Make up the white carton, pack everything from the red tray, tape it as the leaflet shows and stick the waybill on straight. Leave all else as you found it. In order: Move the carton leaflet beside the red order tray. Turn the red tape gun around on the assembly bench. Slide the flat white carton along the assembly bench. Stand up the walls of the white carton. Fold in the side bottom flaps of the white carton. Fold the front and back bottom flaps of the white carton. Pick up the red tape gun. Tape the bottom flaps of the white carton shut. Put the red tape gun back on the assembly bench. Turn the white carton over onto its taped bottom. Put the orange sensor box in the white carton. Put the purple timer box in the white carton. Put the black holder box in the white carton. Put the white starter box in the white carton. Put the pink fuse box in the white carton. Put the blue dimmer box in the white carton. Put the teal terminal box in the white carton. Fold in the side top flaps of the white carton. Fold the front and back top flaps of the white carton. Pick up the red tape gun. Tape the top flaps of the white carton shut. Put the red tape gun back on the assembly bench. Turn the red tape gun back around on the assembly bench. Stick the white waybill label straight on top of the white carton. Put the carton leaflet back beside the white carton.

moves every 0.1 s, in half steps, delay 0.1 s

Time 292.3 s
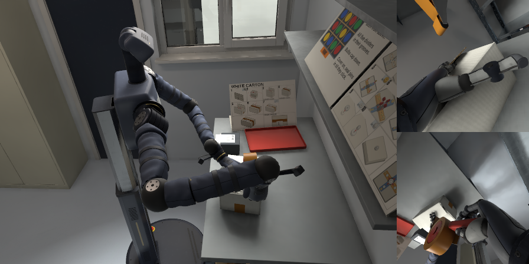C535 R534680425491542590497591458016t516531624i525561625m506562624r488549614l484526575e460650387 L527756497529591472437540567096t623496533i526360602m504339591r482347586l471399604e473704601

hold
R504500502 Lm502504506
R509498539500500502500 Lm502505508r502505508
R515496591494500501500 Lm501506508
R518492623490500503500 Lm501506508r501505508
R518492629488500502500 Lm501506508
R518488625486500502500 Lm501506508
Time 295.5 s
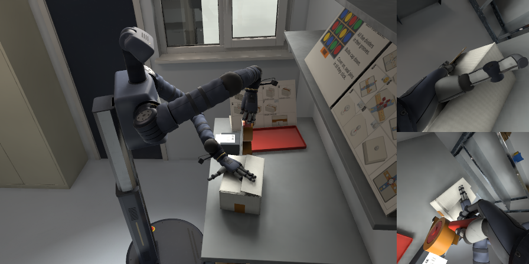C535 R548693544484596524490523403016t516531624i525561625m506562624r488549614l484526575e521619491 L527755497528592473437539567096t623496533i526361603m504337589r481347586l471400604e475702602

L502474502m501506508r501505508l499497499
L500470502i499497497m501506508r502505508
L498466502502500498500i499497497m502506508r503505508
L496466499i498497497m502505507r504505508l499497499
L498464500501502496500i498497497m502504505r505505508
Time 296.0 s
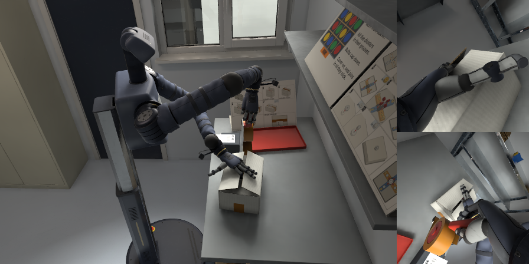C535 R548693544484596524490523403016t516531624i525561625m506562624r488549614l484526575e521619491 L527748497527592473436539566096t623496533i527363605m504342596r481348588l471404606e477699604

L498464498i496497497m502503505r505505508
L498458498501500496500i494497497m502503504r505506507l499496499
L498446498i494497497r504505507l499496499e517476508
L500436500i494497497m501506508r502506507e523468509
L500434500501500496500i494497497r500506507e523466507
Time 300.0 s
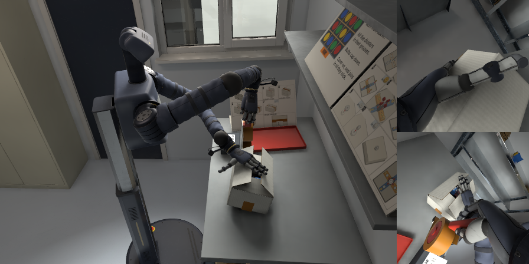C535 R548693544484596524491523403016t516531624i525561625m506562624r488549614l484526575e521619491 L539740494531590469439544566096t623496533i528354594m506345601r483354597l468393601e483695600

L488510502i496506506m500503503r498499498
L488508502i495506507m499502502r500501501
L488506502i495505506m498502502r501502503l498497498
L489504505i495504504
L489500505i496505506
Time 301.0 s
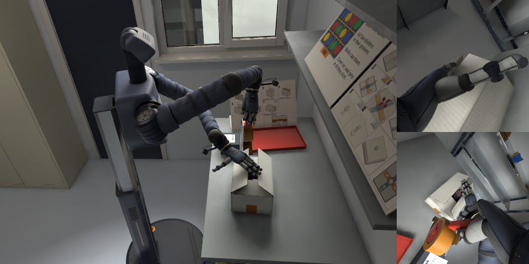C535 R548693544484596524490523403016t516531624i525561625m506562624r488549614l484526575e521619491 L532739496529591472437541566096t623496533i526358599m505348603r482355597l464391599e481695603

L479470503m501499499r501500500l500497498
L481464504i501497497m497498498r500500501l502497498
L481456504m496498498r500500501l502497498e513478512
L484458502l501497498
L492476501i500498497m499499498r500498497l500497498
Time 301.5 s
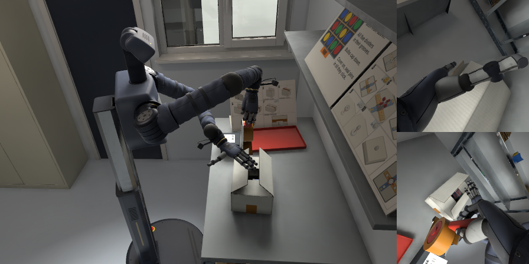C535 R548693544484596524490523403016t516531624i525561625m506562624r488549614l484526575e521620491 L527728497529591472437541567096t623496533i527356597m505347602r482355598l465388597e483691606

Li500499499m499499499l500497498
Lm499500500l500497498
Li500501501m500501501l499497498
Li500499499m500499499
Li500499499m501500500l499498498
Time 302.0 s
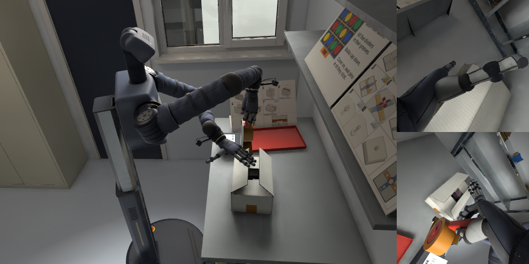C535 R548693544484596524490523403016t516531624i525561625m506562624r488549614l484526575e521619491 L527728497529591472437540567096t623496533i527355595m504345601r483355598l464385594e483691606

L500498498i500501500l499497498
Li500500499m500500499
Li500501500m500500499l499498498
Li500501501m499500500l499498498
Ll499498497
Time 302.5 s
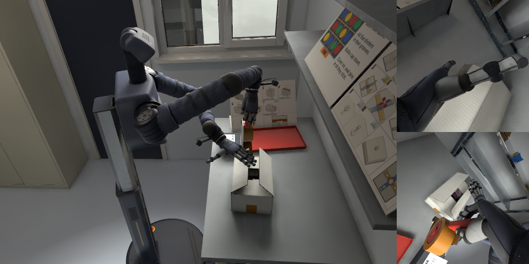C535 R548693544484596524490523403016t516531624i525561625m506562624r488549614l484526575e521619491 L527728496529591472437540567096t623496533i527356595m505346601r483355598l463381590e483690606

R500498498 L500500498l499498497
R511496495500502500500 L531502496502502502500
R525496491502506500500 L570504491503506504500l499496496
R534498488502508500500e510522497 L590508489503508506500
R536500486502508502500 L588516489503508506500
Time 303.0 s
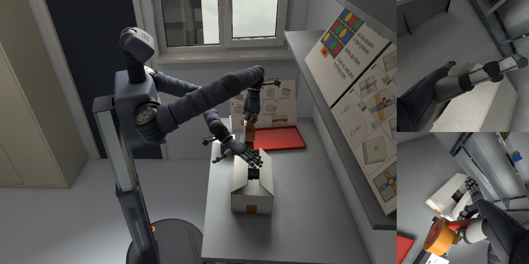C535 R553693542485596525486523404016t516531624i525561625m506562624r488549614l484526575e521622491 L541729495525593473439537570096t623496533i527357597m504346602r483355598l462376585e489684602

R523498491 L553536495l499498498
L512554500l499498497
R494496501500500498500 L477564505
L465558508e471546502
R498496500 L463554507l499498497
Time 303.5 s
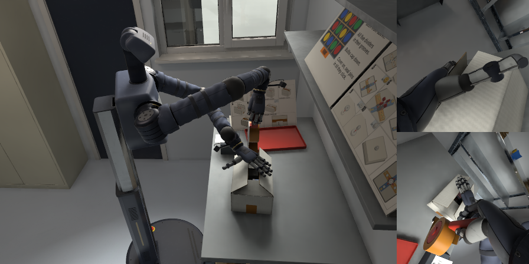C535 R555693542485596525485523404016t516531624i525561625m506562624r488549614l484526575e522624491 L541743495524593473440536571096t623496533i527356596m504346602r483355598l461376584e488688598

L463554505i499502503
L465552506
L465554508i500502503
L467554506i503503504
L473552507i504505506m501501501
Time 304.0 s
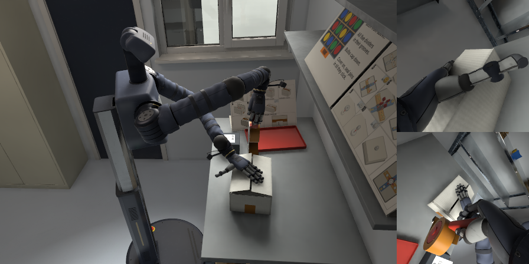C535 R555693541485596525485523404016t516531624i525561625m506562624r488549614l484526575e522624491 L534754496524593472439537570096t623496533i525353592m504344599r482353596l460375583e479699599

L481542506i506506507m502502503r499498497
Lm502505506r499498497
Li506506507m502506508r498498497l499498497
Lm502506508r498498497l498498497
Lr497498497l497499498
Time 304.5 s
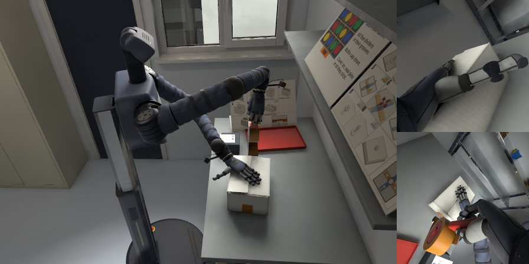C535 R555693542485596525485523404016t516531624i525561625m506562624r488549614l484526575e522624491 L533757496526592470440539569096t623496533i527351590m505341594r481349589l460373579e476702599

Li505506507m501506508r498500500l497500499
L492518501507502505500m499506508r500502503l501501502
R496494499 Li504506507m498506508r502503505
R496492499 Li503506507m498506508r503504506l504500501
Lm497506508r505505508l504500501
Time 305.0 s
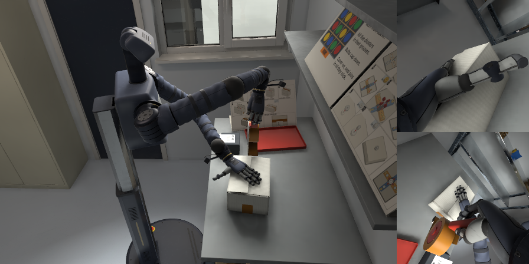C535 R555693542485596525485523404016t516531624i525561625m506562624r488549614l484526575e522623491 L533757496526592470440539569096t623496533i528351589m505340594r480349590l459373580e476702599

Li502504506r506505508l504500501
Li502503504m497506508r506505507l502501502
R500498498 Li501502504r507505507l499501502
R496514499494506501500 Li501504505l496502502
R492536503486516500500e503542527 Li501504506l496501501
R488540496484518500500e506548517 L494518503i501506507r504505507l495500499
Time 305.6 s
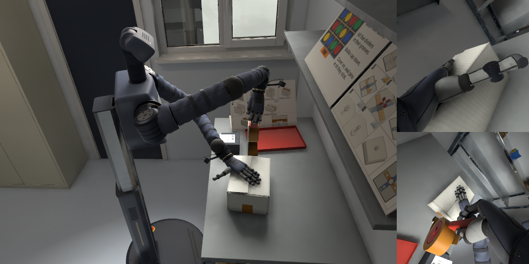C535 R554696542486597521480518404016t516531624i525561625m506562624r488549614l484526575e522627493 L532757496526592470440539570096t623496533i527351590m503341594r483350591l460374581e476702599

R490528483490512501500e509528493 Li502506507m500506508r502505506l495499498
R492512467496506501500 Lm501506508r501504506l496499498
R491504461 Lm502506508r499503505l500499498
R492498471 Li502503505m502506508r498501502l504500502
Li503502504r497501502
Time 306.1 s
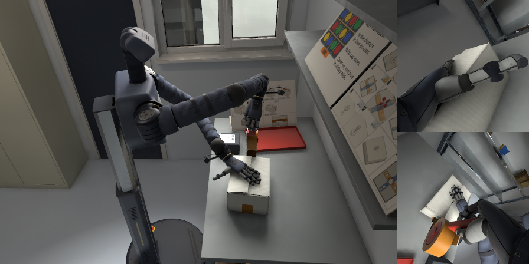C535 R552701536487598517474514404016t516530624i525560625m506561624r488549614l485526574e524630487 L533756496526592470440539570096t623496533i527352590m504341595r483350591l456373580e476702599

Li503502504m503506508r497502503l504500501
Li503506507m503506508r496503504l505502504
Lr497505506l505504506
Lr497505507
Li502503504m503506508r498506508l500503504
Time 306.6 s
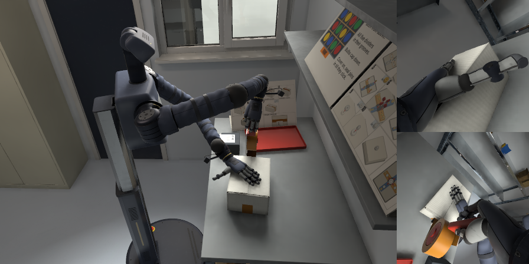C535 R551701536487597518474514405016t516530624i525560625m506561624r488549614l485526574e524630486 L533756496526592470440540570096t623496533i528352591m505341596r481351592l462375582e476702599

R499486492494498501500 Li502501502m502506508r500506508l498503503
R500468488490498503500 Li501500499m502506508r501504506l496502502
R498452486490498503500 Li501499498r501503503l496501501
R496446485 Li501498497m501505506r502501501l497502502
R497446477498500500500l502500498 Li501498497m501504505r503499499l497501501
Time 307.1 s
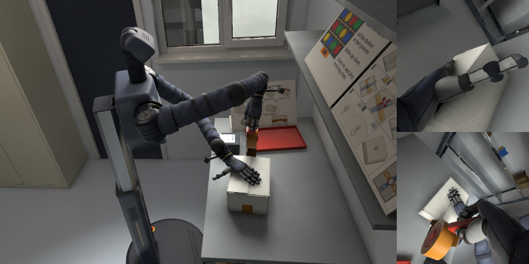C535 R551693534487598516475513404016t516529625i525559625m506560624r488549614l485526574e524625485 L533756496526592470441540570096t623496533i528351590m504342596r481351592l458375582e476702599

R494452465502500500500l502500496 Li501498497m501502503r503497496l499500499
R493466447506500499500e500464439 Li500501501m501500500l500500499
R491484430510500499500i495480490l502500496e498464421 Li500504506l501498497
R488496418510500499500e491462414 Li500505507m502502503r500501502l502498497
R485502413508500499500m500490495e487470412 Li501505507m502503504r499503504l503498497
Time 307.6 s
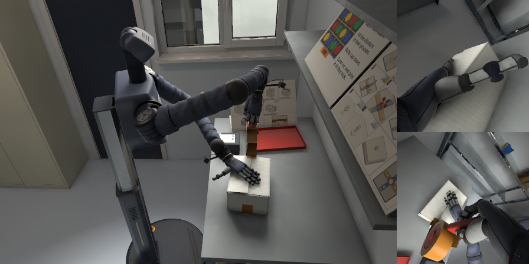C535 R549686522490595529475526407016t516527625i521558624m506559624r488548614l486525571e523616465 L532757496526592471441539570096t623496533i528350588m505340593r484348588l459373579e476702599

R483502411506500501500e485484411 L495512505m501504506r497504506l502498497
R483502409504500501500l502500498 L491504509505500507500i499505507m499505507r495506508l500498497
R483506409502498500500m500493496 L474486515505504507500i498505507m497505508r494506508l498498497
R484514421506498501500m499491495l502500497 L457466523505508505500i497505507m497505507r495506508l499501501
R485514429508500501500m499490495l502501496 L439462534507508507500i498506507r499505506l500502504
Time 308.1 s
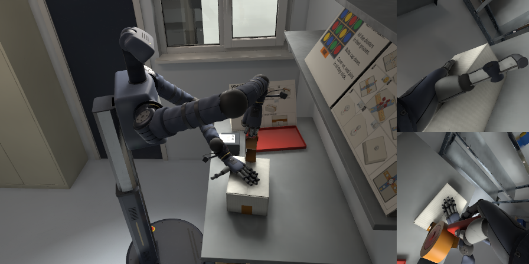C535 R545686503492591540477537410016t516527625i520558624m506559624r488549614l486525570e516615438 L528754497523593472441537572096t623496533i527354594m504343598r478353595l460371577e477699604

R484514435508500499500 L428468545509508507500m500501501r503500500l501503505e499466558
R485516431508500499500r500499499 L428488545509506507500i501501501m501500499r504497497l501503504e491474553
R483516425510500499500 L441506539507504507500m502500499r504497497l500500501
R484518419512500500500 L467532524505502507500i501498498m501501501r502497497l501500500
R482522417512500500500 L495554509r501498497l501501501
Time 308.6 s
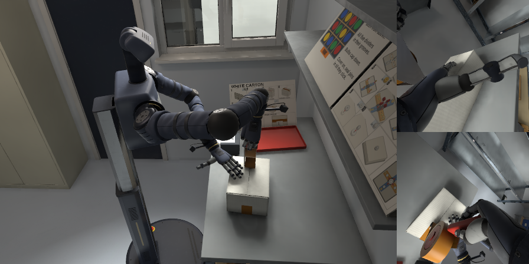C535 R541689483495585553478551417016t516528625i520558624m506559624r488549614l486526568e505621415 L511752509517596477444529577096t623496533i526356597m504345600r482354597l461375582e473695616

R481526411516500498500 L506546503r500498497l500499499
R482528403521500497500 L504536502i501504505m501505506r500498497
R483532395521498497500 L504528501509500507500i501506507r499498497l497498498
R486534393521498497500 Li501506507m501506508r498498497l496499498
R483536397523500497500 Li502506507m501506508r498498497l498500499
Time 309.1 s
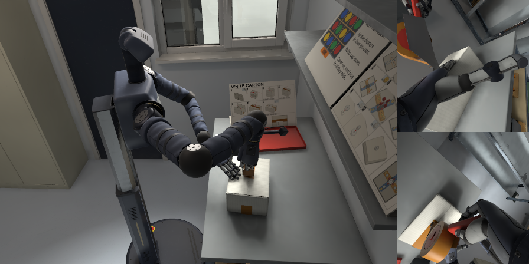C535 R536694462498574567481566427016t516528625i520558624m506559624r488549614l486526568e480637393 L511755509520594473445533577096t623496533i527352590m504341594r482350590l460374582e470699616

R483536401523500497500 Lr498499498l500501502
R483538401521500497500 Li503506507m501506508r499501502l502502503
R483540401521500497500 Li502505507r501503505l504504506
R484540407521500497500e431544491 Li502505506m500506508r502505508
R486538418521500497500e446540497 L502520500i501503505m499506508l503504506
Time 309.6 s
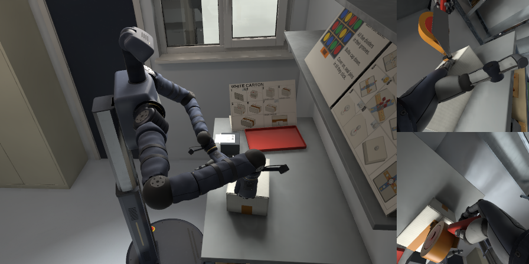C535 R530702436501556583484582445016t516528625i520558624m506559624r488549614l486526568e455652386 L511756509520594473445533577096t623496533i528351589m505340593r481349589l460374582e470699616

R491534428517500496500e462526499 Li500504505m497506508r502506508l501503504
R492532436514502498500 Li499503504m496506508l499502502
R491530444512502500500 Li498504506m496506508r502506508l497499498
R494526453510500499500 Li498503504m495506508l496499498
R498518467504500499500 Li498503504r503506507
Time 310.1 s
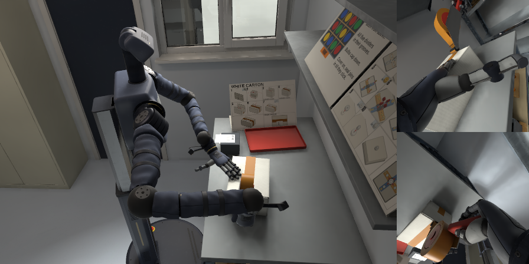C535 R526711418503539592487591461016t516528625i520559624m506559624r487549614l486526568e448656386 L511755509520594473446534577096t623496533i527351589m504340594r481350591l459375582e470699616

Li499505507r504506507l498499498
Li500504506m498506508r506506507l501498497
Rt504542478i500476490l502501498 Li501504506m500506508r507506507l503498497
Rm500487494 Li502506507m501506508l503498498
R500512498505500495500 Li502506507m501506508r506505507l502499499
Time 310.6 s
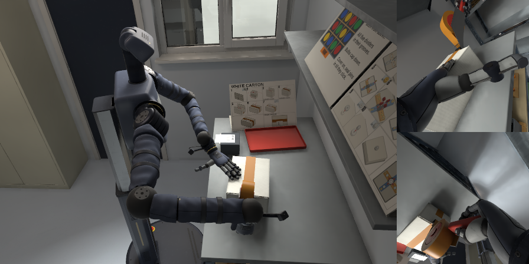C535 R527712417503541591487591460016t518530625i527560624m506562625r488548613l486526567e448656386 L512755509520594473446534577096t623496533i528351589m505340593r483350590l460373580e470699616

R498530500510498487500t502543477i492477489r500498499e484502500 Lr504504505l501500500
R497534506510498487500i491478489e490496499 Li500505506m499506508r503503505l501501502
R500526514507498489500e492494499 Li499503505m498506508r501504506l501502502
R505520521e504488499 Li498502504m497506508r499505506l501502503
R505524521e514482498 Li498502503m496506508r498506508l500503504
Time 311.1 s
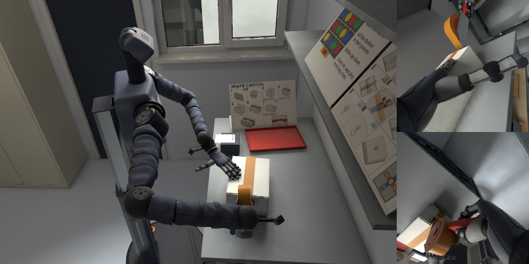C535 R526719418505538592496593463016t515532624i520563625m506564624r487547613l485525566e446655386 L511756509520594473445533577096t623496533i528351589m505340593r483349590l461374581e469699616

R506528519t505540478e518482498 Li497504506r497506508l499505506
R506532515i501472488e524482499 Li498505507l499505506
R509514523500500500500t504539479e516484500 Li500505507m499506508l499505506
R511488538490500503500e508488499 Li502506507m501506508r502506508l500505506
R513464552481498504500 Li504506507m503506508r504506507l502504505
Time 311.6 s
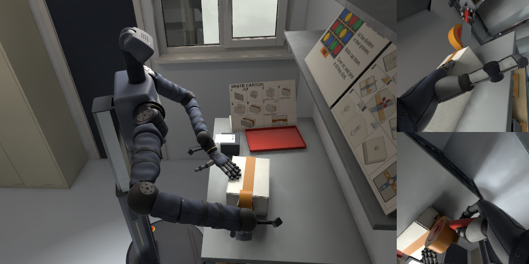C535 R527723422505545589495589456016t516534624i518564625m506564624r488547613l485525566e450650385 L511755508521594473446534577096t623496533i526352590m502341595r480351592l458376584e469699616

R513454558477498507500 Li505506507m505506508r505506507l502503503
R515446558475500507500 Li506505507m505506508r506506507l503501502
R515446558475500505500 Li505505506m505506508r505506507
R515446556475498505500 Li502505507m503506508r503506507l501503503
R515450558475498505500 Li499506507m500506508r500506507l497500499
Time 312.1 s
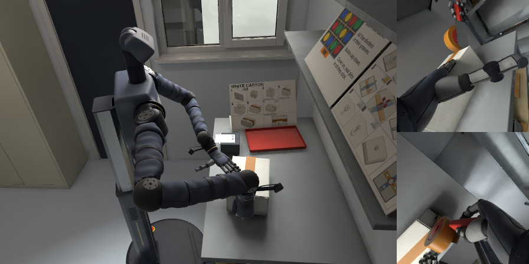C535 R529711434502570572489571431016t516534624i518564625m506564624r488546612l485525566e458647386 L512755509521594473445534576096t623496533i530352591m507341595r484351592l462376584e469699616

R512466546485498504500 Li497505507m497506508r498505507l495499498
R509484527498498502500 Li495505507m495506508r496505506l496501500
Li495505507m495506508r496505507l497502503
Li496505507m496506508r497506508l500502502
Lm498506508l504504505
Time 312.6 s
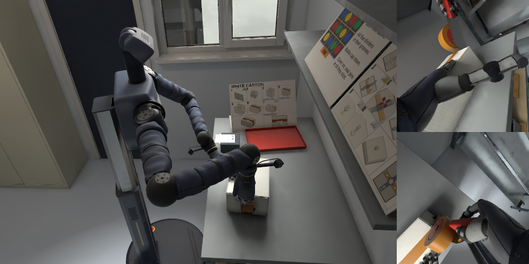C535 R530707438500577564488563423016t516534624i518564625m506564624r488546612l485525566e464646387 L511755508520594473446534577096t623496533i525351590m502341594r479350591l456375583e470699616

R504504501510500499500 Li501506507m501506508r502505507l507503504
R502508486514500500500 Li504505506m504506508r505503505l508503505
R501508476514500502500 Li506506507m506506508r507502503l508502504
R498506467512500502500 Li506506507m506506508r507501502l506503504
R497506463512500500500 Lr504500500l502501502
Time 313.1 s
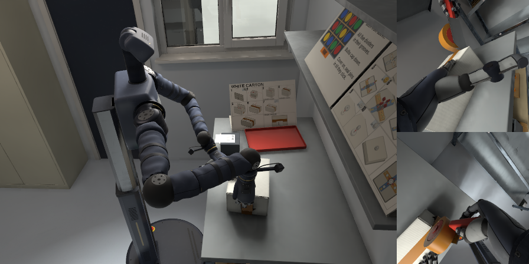C535 R530708434499573568487568427016t517533624i518564625m506564624r488546612l486525566e460647386 L512755509521594473445534577096t623496533i530352591m507341595r485351592l464376584e469699616

R495506463510500499500 Li500506507m500506508r500499499l496499498
R493504461510502501500 L496524498i495505507m496505507r496500500
R495502463512502502500 Li493505507m493505507r493502502l495499498
R497502473 Li493505507m493506507r493502502l496500500
R502502488506500499500 Li494505507m494506508r494504505l496502502
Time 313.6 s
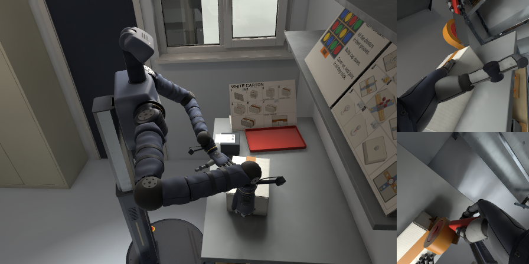C535 R527709426500568574486573433016t517533624i518564625m506564624r488546612l486525566e454648386 L511756508520594473445534577096t623496533i525351589m502340593r480349589l459374581e469699616

L503520504i497505507m497506508r498506508l497502502
R506500501 L505520505i501505507m501506508r501506508l499500499
Li506506508m505506508r506505508l501498497
R502500488504500501500 Lm507506508r507505507l504497497
R498498469506500499500e484510500 Li506506508m507506508r507505507l505497497
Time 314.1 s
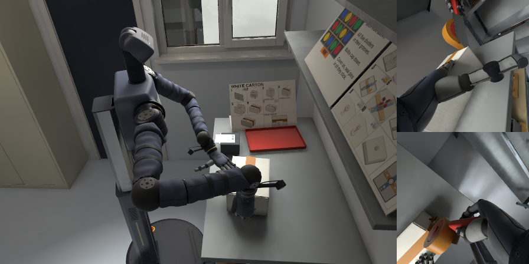C535 R527709425500567574487574434016t517533624i518564625m506564624r488546612l486525566e453648386 L511755509520594473446534577096t623496533i527351590m504340594r482350591l459374581e470699616

R493496459506500499500e478514499 Li505506507m506506508r506506507l504497497
R493496457508500499500 Lm504506508r504506507l501500501
R493496457508500499500 Li500505507m500506508r500506508l499502502
R493494459506500499500 Li497505507m497506508r497506508l498503504
R493492459506500499500 Li494505507m494506508r494506508l498500500
